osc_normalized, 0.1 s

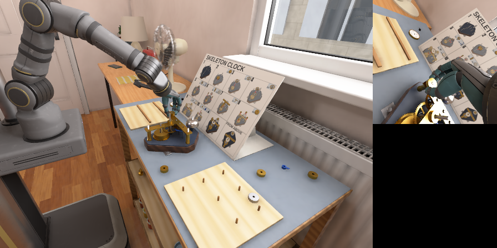R 496 -177 90, -1 0 -100, 93 36 -1, 19, tips 12 23 104, 20 54 105, 6 55 106. Base. Camera 222 -797 428, 42 76 -50, 88 -48 1

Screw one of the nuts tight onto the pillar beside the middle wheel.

[0.000, 0.000, 0.000, -0.004, 0.000, -0.238, 0.91, 0.000, 0.000, 0.000, 0.000, 0.000, 0.000, 0.000, 0.000, 0.000, 0.000, 0.000, 0.000]
